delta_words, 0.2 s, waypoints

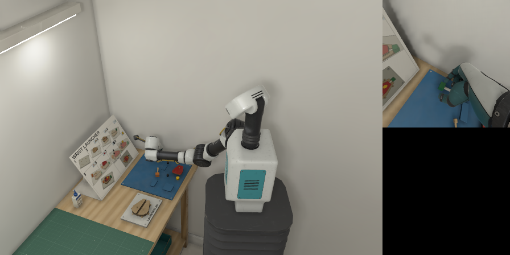R -233 1394 1612, -25 97 8, 32 0 95, 18, tips 15 23 125, 15 70 126, 7 44 74, -10 40 66, -21 39 60. Base. Camera 1450, 0 59 80, 100 -1 0

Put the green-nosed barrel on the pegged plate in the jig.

R down 1 near 1 tipaway 0 close 1t500500500i500500500m500500500r500500500l500500500 B500500500
